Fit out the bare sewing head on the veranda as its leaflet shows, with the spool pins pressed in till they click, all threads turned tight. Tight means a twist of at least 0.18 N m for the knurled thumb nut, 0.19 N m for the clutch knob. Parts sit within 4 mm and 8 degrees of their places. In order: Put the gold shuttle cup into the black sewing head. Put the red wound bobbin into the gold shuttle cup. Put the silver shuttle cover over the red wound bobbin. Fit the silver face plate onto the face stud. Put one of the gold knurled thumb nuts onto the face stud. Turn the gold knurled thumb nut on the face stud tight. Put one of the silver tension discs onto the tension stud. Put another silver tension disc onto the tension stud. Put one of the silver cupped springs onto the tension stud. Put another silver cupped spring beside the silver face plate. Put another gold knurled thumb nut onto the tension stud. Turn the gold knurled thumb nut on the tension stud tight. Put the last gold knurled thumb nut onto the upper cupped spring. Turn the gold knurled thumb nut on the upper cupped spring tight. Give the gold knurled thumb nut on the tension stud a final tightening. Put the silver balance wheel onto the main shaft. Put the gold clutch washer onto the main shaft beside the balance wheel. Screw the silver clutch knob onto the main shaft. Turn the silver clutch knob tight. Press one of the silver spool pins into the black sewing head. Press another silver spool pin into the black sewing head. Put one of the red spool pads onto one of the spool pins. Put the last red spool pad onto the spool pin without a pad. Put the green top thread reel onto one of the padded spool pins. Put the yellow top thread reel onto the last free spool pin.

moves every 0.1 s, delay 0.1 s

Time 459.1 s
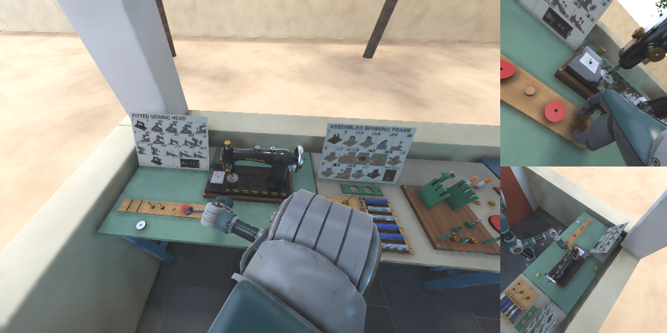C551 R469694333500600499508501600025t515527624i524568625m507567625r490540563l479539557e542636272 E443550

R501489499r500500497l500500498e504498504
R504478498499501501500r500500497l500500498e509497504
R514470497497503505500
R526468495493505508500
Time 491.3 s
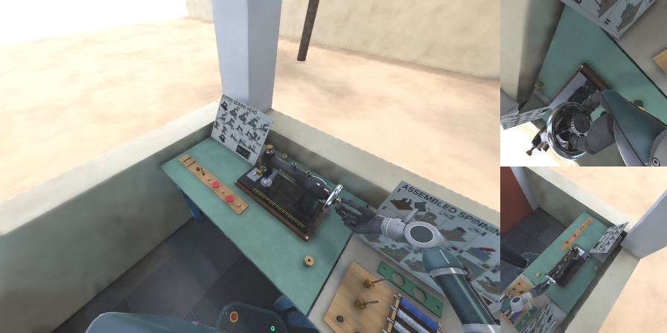C549 R585644323426500567518597519047t515516625i524577625m506577625r490540565l479539559e606610205 E513549

R499499499538501465500
R499500500534501469500
R499501500529501473500e451534493
R499501500526501476500e435541504
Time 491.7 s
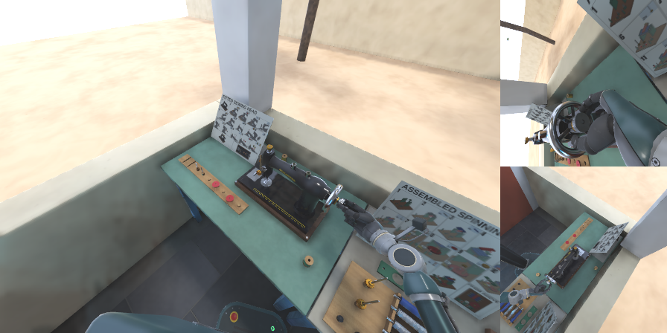C549 R585643324426500567556556561047t515516625i524578625m506577625r490540566l479539559e594619195 E513549

R498501499518501484500
R498501500508501493500
R500500500
hold
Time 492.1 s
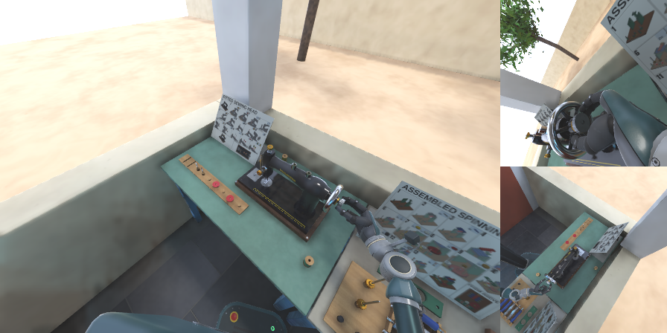C549 R585644324427500568565531570047t515516625i524578625m506577625r490540566l479539559e576631197 E513549

Rt500502500i500499500m500499500
Rt500506500i500495500m500495500
hold
Rt500505500i500495500m500495500
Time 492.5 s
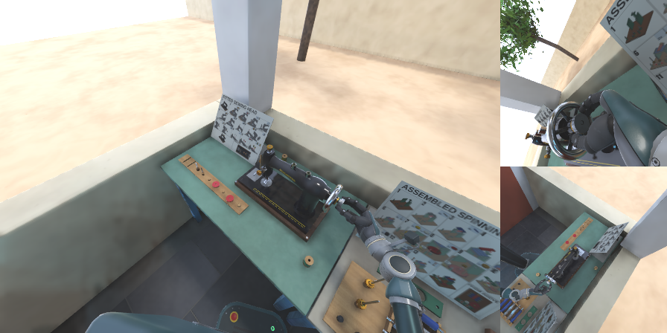C549 R585644324427500568565531570040t515519625i524575625m506575625r490540566l479539559e575631197 E513549

Rt500505500i500495500m500495500
Rt500501500i500495500m500495500
Rt500503500i500499500m500499500
Rt501511497i499496499m500496498r500501499l500500499
Rt501520495i499493498m500492497r500500497l501500497
Rt502522494i499490498m500490497
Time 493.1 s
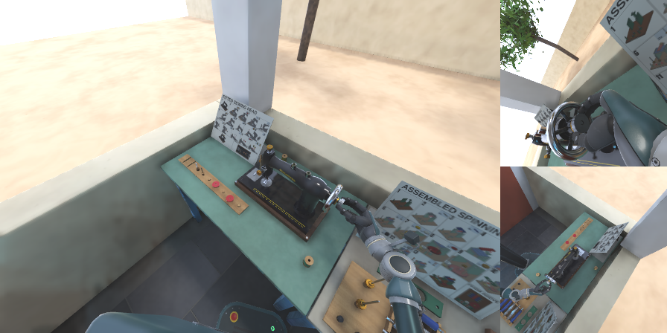C549 R585644324427500568565532570033t515523624i524571625m506571625r490540564l479539558e575631197 E513549

Rt501522494i499489497m500489496r500500497
R499499499492500507500r500500497l501500497
R499499499482499516500e545474493
R499499499475499523500i498490498m500489497r500500497
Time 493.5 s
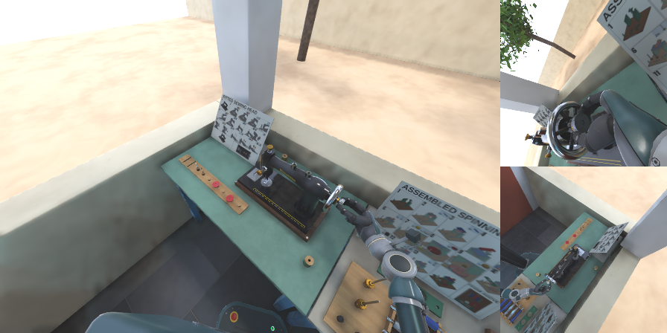C549 R585644324426500568560546565032t514524624i524570625m506571625r490540561l480539555e584626195 E513549

R499500499472500526500t503521494r500501497l500500498e552465505
R499500499470500528500
R499500500466500532500
R498500500461500536500t503522494r499501498l500501499
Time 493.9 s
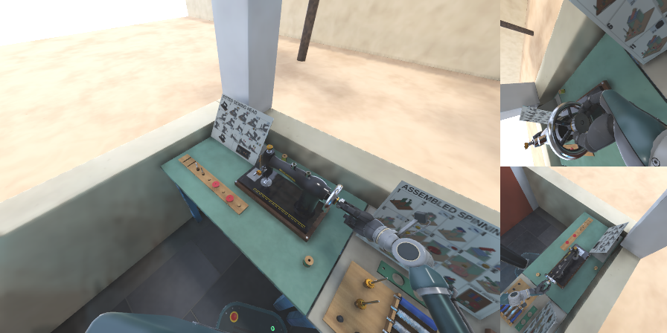C549 R585644324426500568538583541032t515523624i524570625m506570625r491541558l479539553e598616198 E513549

R499500499459500538500
R499500499458500539500
R499500499458499539500m499491497r500501499l500501499
R498500499459499539500
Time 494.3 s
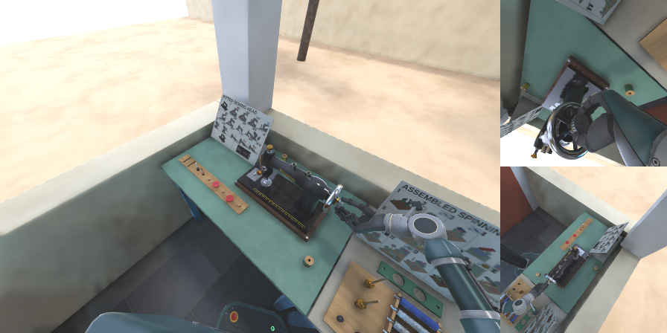C549 R585644324427500568486598485032t515523624i524569625m506570625r490541557l479540552e608609211 E513549

R498500499459499539500
R498500499459500539500
R498500499459500539500
R497499499460500538500
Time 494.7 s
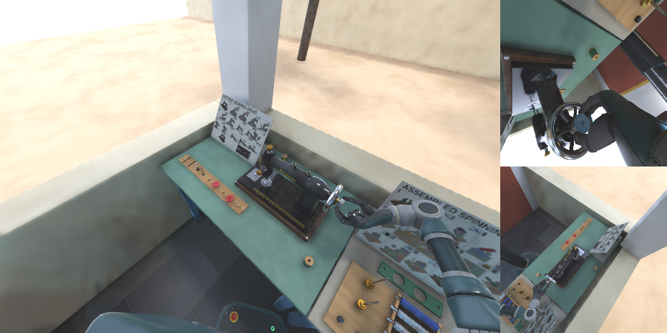C549 R585644323427501568442552437032t514523624i524569625m505570625r490542556l478541551e607610229 E513549

R497499499472499527500
hold
R498499499498500503500
hold
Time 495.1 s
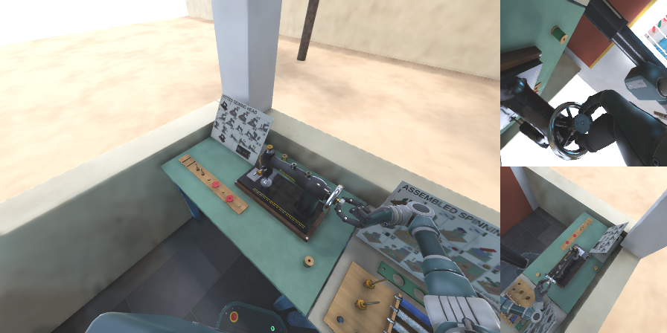C549 R584644323426500567433510426032t514523624i524569625m505570625r490542556l478541551e602611241 E513549

hold
R498499498502500499500t504519495i499492498m501492497r500501500l500501500
R499499498504500496500t501508498i499497499m500496499
R499500498511500490500t499500500i500501500m500501500r500499500l500499500
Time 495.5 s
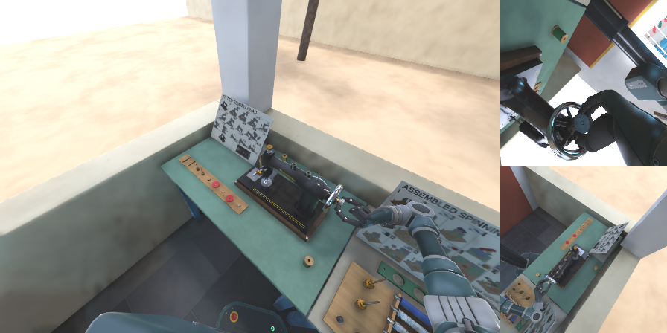C549 R584644323426500567433512426032t515523624i524570625m506570625r490542556l478542551e602611241 E513549

R499500498519500483500t499499500i500501500r500499500l500499500
R499500498529501473500t499499500i500502500m500502500
R499499499537501465500t499499500i500503500m500503500
R499498498541500461500t499497500i500505500m500505500
